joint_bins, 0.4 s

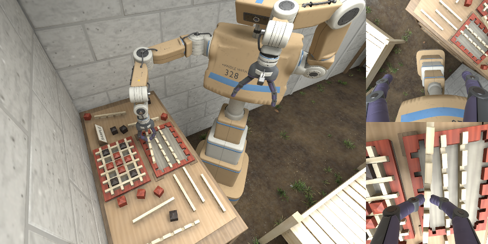R joints 87 47 -105 77 -71 3 -10, 423 -403 901, 0 3 -100, -64 77 2, 6, tips 0 -11 145, 0 11 146. L joints 156 -8 -126 81 -52 70 -88, 343 51 1270, 0 0 -100, 0 -100 0, 126, tips 0 75 146, 0 -74 147. Torso joints 577. Base. Camera 952 -1 1718, -64 -24 -73, -37 93 1

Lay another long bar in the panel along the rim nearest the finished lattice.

116 100 121 96 143 132 97 0 128 128 128 128 128 128 128 128 128 128 128 128 128 255 128 128 128 128 128 128 128 128 128 128
